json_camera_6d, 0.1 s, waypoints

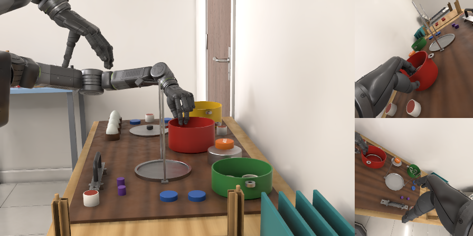R -232 -141 1175, 2 97 24, 99 2 -14, 96, tips 15 -12 123, 21 106 124, 4 106 125, -13 107 122, -28 104 102. L 12 12 1534, 20 97 -13, -39 20 90, 14, tips 15 -33 125, 24 -61 126, 6 -63 126, -10 -40 66, -21 -39 60. Base. Camera 456, -2 -97 -24
{"right": {"position": [-0.232, -0.141, 1.175], "rotation": [0.145, -0.236, 0.961, 0.989, 0.019, -0.144], "gripper": 0.096, "thumb": [0.015, -0.012, 0.123], "index": [0.021, 0.106, 0.124], "middle": [0.004, 0.106, 0.125], "ring": [-0.013, 0.107, 0.122], "little": [-0.028, 0.104, 0.102]}, "left": {"position": [0.012, 0.012, 1.534], "rotation": [-0.898, 0.124, -0.422, -0.393, 0.203, 0.897], "gripper": 0.014, "thumb": [0.015, -0.033, 0.125], "index": [0.024, -0.061, 0.126], "middle": [0.006, -0.063, 0.126], "ring": [-0.010, -0.040, 0.066], "little": [-0.021, -0.039, 0.060]}, "base": [0.000, 0.000, 0.000]}

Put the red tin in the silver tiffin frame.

{"right": {"position": [-0.232, -0.141, 1.175], "rotation": [0.145, -0.236, 0.961, 0.989, 0.018, -0.145], "gripper": 0.096, "thumb": [0.015, -0.012, 0.123], "index": [0.021, 0.106, 0.124], "middle": [0.004, 0.106, 0.125], "ring": [-0.013, 0.107, 0.122], "little": [-0.028, 0.104, 0.102]}, "left": {"position": [0.012, 0.011, 1.534], "rotation": [-0.892, 0.121, -0.435, -0.405, 0.212, 0.889], "gripper": 0.007, "thumb": [0.015, -0.037, 0.125], "index": [0.024, -0.056, 0.126], "middle": [0.006, -0.058, 0.126], "ring": [-0.010, -0.041, 0.066], "little": [-0.021, -0.039, 0.059]}, "base": [0.000, 0.000, 0.000]}
